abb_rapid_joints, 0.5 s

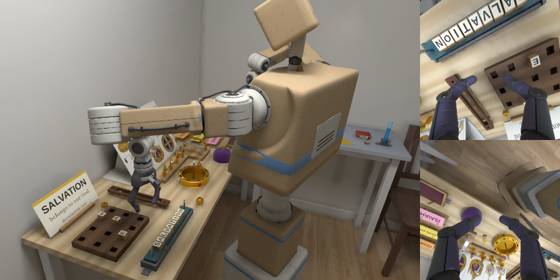R joints 118 41 -122 125 -68 10 30, 323 -280 219, 0 0 -100, -77 63 0, 34, tips 0 -26 146, 0 25 147. L joints 85 53 -107 111 -72 -10 56, 324 340 96, -1 0 -100, 3 100 0, 49, tips 0 33 146, 0 -33 146. Torso joints 622. Base. Camera -356 808 725, 59 -69 -42, -75 -66 4
T_ROB_R: MoveAbsJ [118.2,40.7,-121.5,125.4,-68.1,9.6,30.1], vmax, fine, tool0;
T_ROB_R: g_MoveTo 34.0;
T_ROB_R: Set_thumb [0.0,-25.5,146.1];
T_ROB_R: Set_index [0.0,25.1,146.8];
T_ROB_L: MoveAbsJ [84.9,52.6,-106.8,111.2,-71.6,-10.3,55.8], vmax, fine, tool0;
T_ROB_L: g_MoveTo 49.3;
T_ROB_L: Set_thumb [0.0,33.3,146.1];
T_ROB_L: Set_index [0.0,-32.6,146.4];
Set_torso [622.2];
Set_base [0.0,0.0,0.0];

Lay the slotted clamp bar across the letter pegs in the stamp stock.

T_ROB_R: MoveAbsJ [118.0,40.8,-121.6,125.6,-68.0,9.3,30.1], vmax, fine, tool0;
T_ROB_R: g_MoveTo 33.8;
T_ROB_R: Set_thumb [0.0,-25.7,146.1];
T_ROB_R: Set_index [0.0,24.7,147.0];
T_ROB_L: MoveAbsJ [85.1,27.6,-105.7,71.2,-71.2,1.1,66.5], vmax, fine, tool0;
T_ROB_L: g_MoveTo 49.6;
T_ROB_L: Set_thumb [0.0,33.6,146.1];
T_ROB_L: Set_index [0.0,-32.5,146.3];
Set_torso [624.0];
Set_base [0.1,0.0,0.0];
